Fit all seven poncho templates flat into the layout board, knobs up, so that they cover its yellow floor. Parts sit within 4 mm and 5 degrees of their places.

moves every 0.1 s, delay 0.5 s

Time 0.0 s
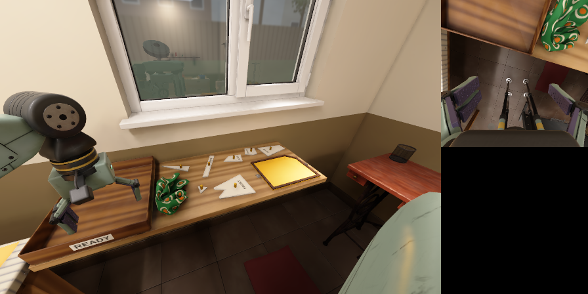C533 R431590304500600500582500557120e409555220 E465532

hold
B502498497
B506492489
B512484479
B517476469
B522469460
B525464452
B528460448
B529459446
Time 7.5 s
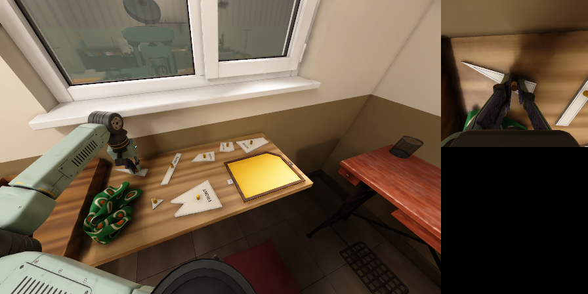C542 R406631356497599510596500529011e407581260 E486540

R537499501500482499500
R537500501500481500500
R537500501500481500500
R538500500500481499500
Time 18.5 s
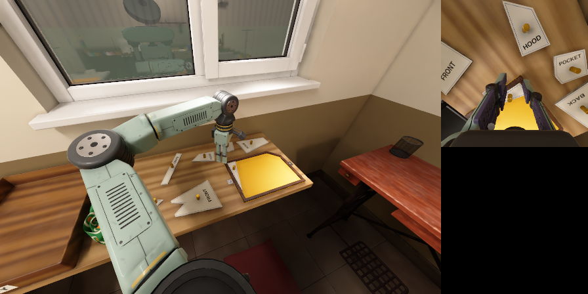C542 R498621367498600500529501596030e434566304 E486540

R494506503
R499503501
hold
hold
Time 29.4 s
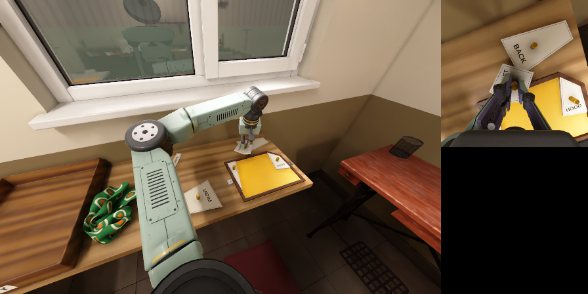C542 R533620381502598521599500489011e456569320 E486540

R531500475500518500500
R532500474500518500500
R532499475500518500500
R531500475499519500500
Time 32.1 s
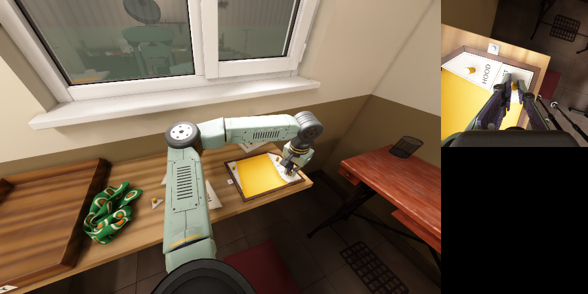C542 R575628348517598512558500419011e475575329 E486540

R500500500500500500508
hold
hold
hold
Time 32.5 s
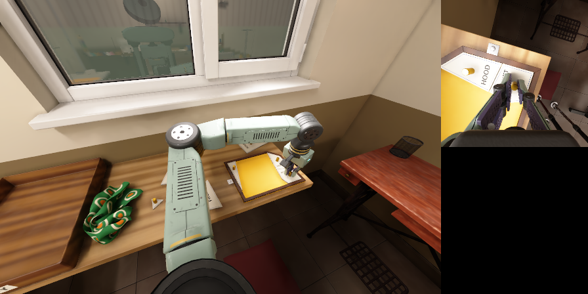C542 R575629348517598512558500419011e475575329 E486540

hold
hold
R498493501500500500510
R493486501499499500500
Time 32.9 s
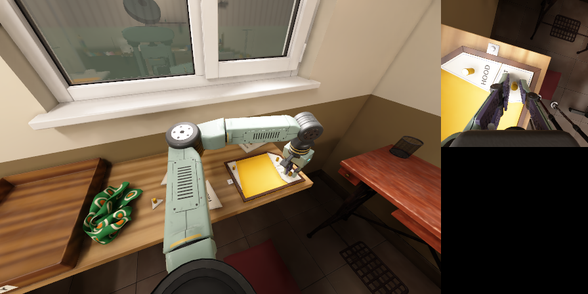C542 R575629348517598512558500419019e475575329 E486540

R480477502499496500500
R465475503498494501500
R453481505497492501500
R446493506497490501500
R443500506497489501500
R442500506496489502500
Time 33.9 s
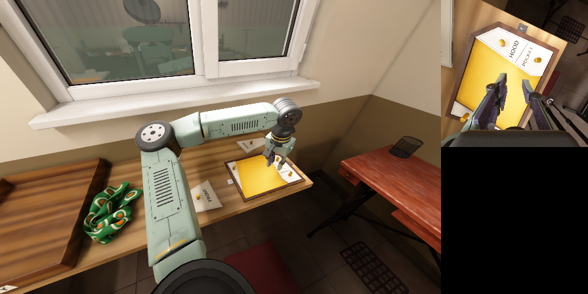C542 R550619351514598510571497429029e454571320 E486540

R443500506497490502500
R442500506497489502500
R444500506498489502500
R443500506498489502500
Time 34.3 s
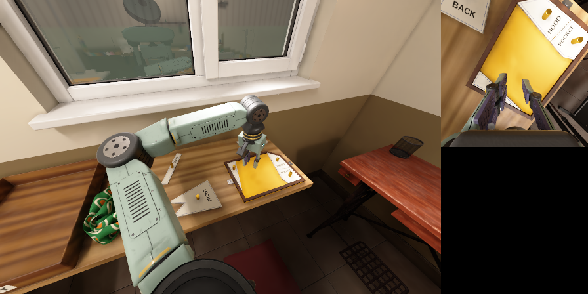C542 R525619353511599508581496442029e438573310 E486540

R442500506498489502500
R443500506497489502500
R443500506497489503500
R442500506498489503500
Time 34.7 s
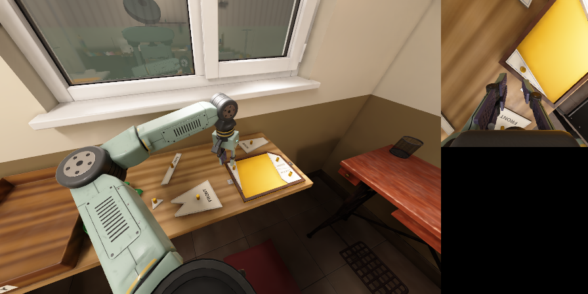C542 R502619356508600505589495455029e426574298 E486540

R443500505499489503500
R443501505499489503500
R449503505498491502500
R455506505498492502500
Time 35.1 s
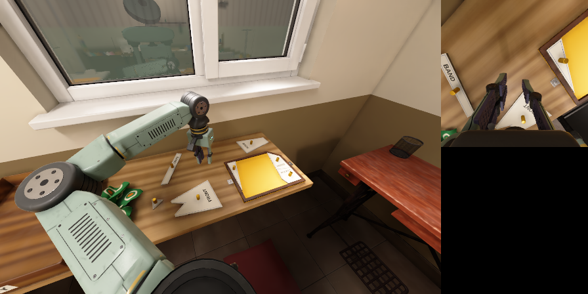C542 R477619358505600503595496470029e418575287 E486540

R467510504499494502500
R482513502500496501500
R493511501
R498506500
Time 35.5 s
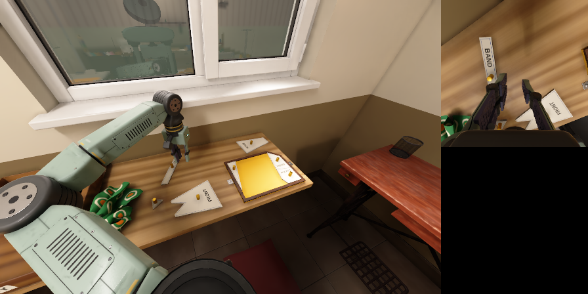C542 R454619360502600501599498485029e414575280 E486540

hold
hold
hold
R501505501
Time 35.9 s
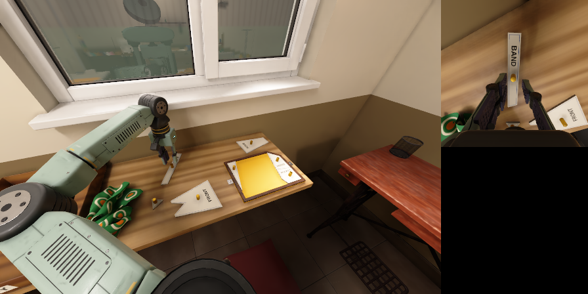C542 R444624361501600500600499491029e413577277 E486540

R501510501
R501514501
R500514500500500501470
R500511500
R500507500
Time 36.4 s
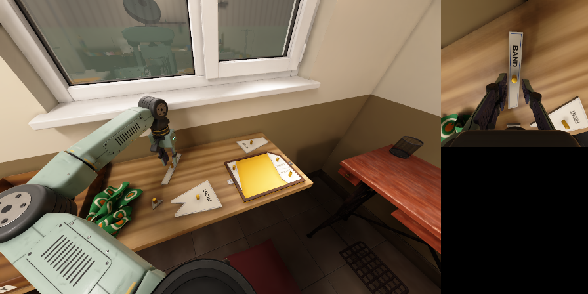C542 R444624361500600500600500491029e413577277 E486540

hold
hold
hold
R501493499500499500500
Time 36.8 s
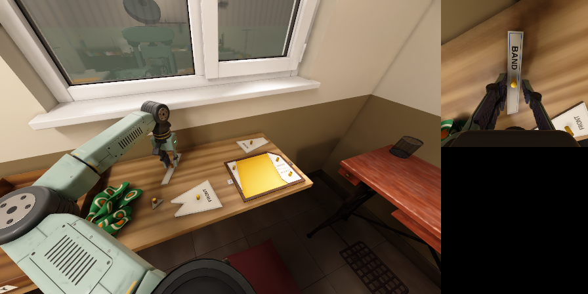C542 R444630362500600500600500491026e413580278 E486540

R504486499500498500500
R511477497500494500500
R519473495500489500500
R526480492500485500500
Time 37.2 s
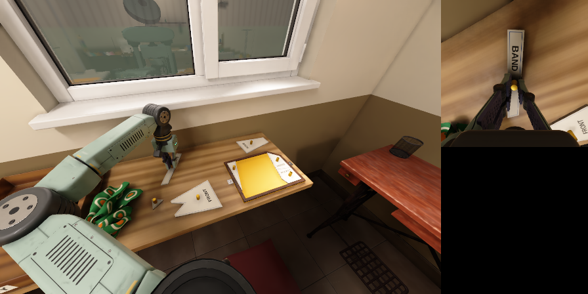C542 R444631362500600500600500491011e413580278 E486540

R531491491500482500500
R532499491500481499500
R533500491500481499500
R532500491500482499500
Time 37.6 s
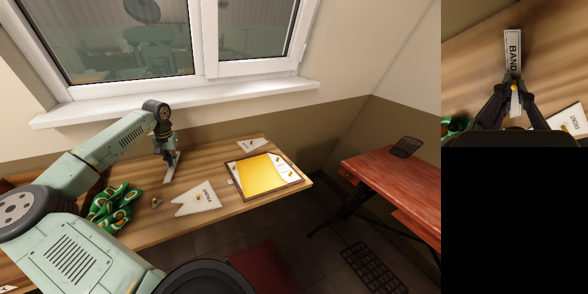C542 R447624361499600500600501497010e414576278 E486540

R531500491499482500500
R532500491499481500500
R533500491500481500500
R532500491500481499500
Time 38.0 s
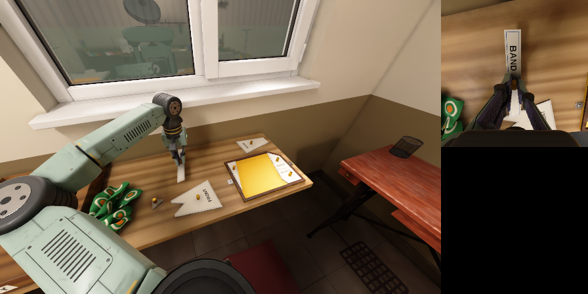C542 R460621357500600500597500524010e415572280 E486540

R532500491500481499500
R533500491500481499500
R532500491500481500500
R532499491500481500500
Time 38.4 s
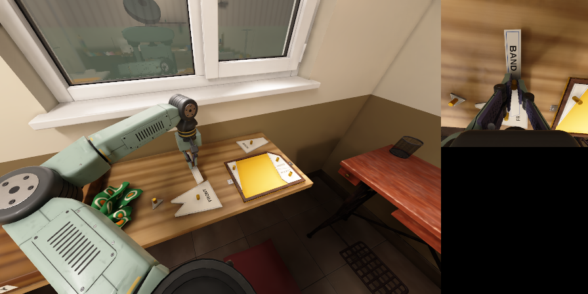C542 R474621353499600500587501549010e418569284 E486540

R533500491500481500500
R532500491500481500500
R532500491500481499500
R532499491500481499500
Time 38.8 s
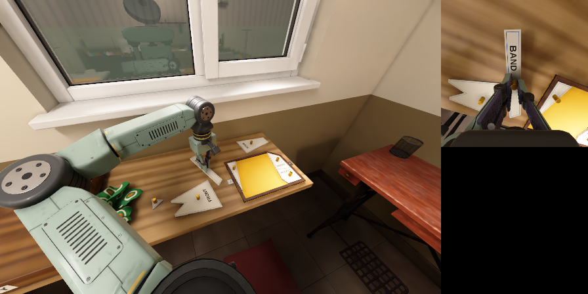C542 R487621349500600500571500570010e422565289 E486540

R532500491500481499500
R533500491500481500500e516502519
R532500491500482500500e516507521
R532500491500482500500
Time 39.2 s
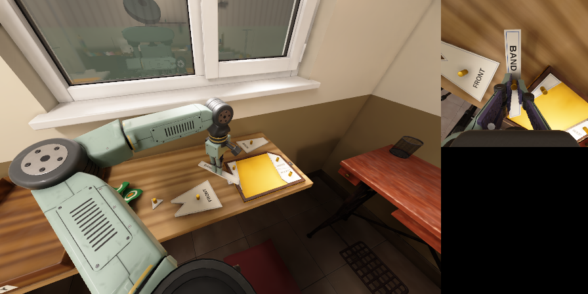C542 R501621345499600500549500587010e428561295 E486540

R532500491500481499500
R532500490500481499500e520503518
R531499491500481499500e521509520
R532500491500481500500
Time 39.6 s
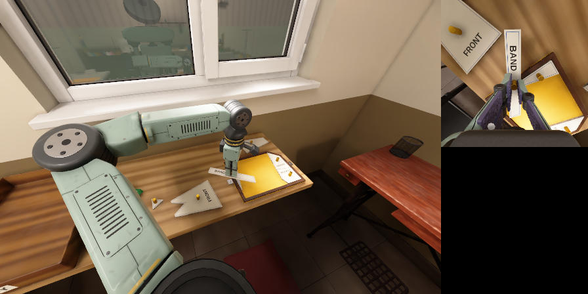C542 R515621342500600500523500597010e435560302 E486540

R532500491500481500500
R530503491500483499500e523501515
R525507493500486499500e519512516
R517512496500490499500e513513512
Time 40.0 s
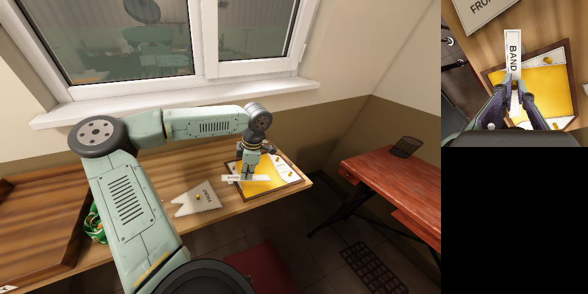C542 R528621338500600500497500600010e443560310 E486540

R510514497500494500500e508510508
R504511498500497500500e504506504
R501507500e501502501
hold
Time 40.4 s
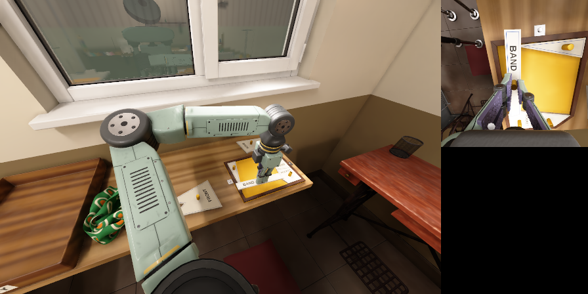C542 R541622334500600500471500596010e453561317 E486540

R500500500
hold
hold
hold
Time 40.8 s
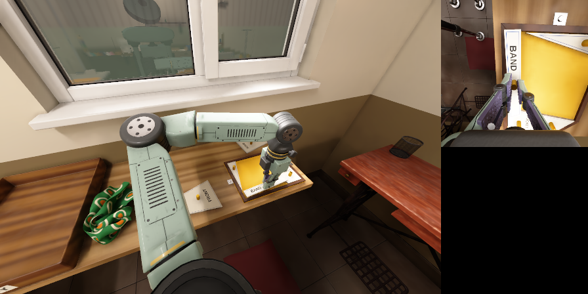C542 R545627333500600500463500593010e455563319 E486540

R500500500500503500500
R500500500500506500500
R500501500500505500500
R500502500
R500504500
R500505500
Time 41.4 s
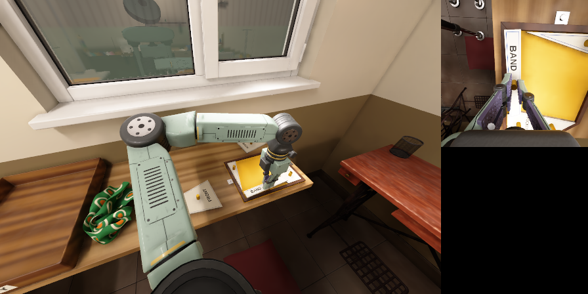C542 R545627333500600500463500593010e455563319 E486540

R500505499
R500504499
R500502499
R500501500
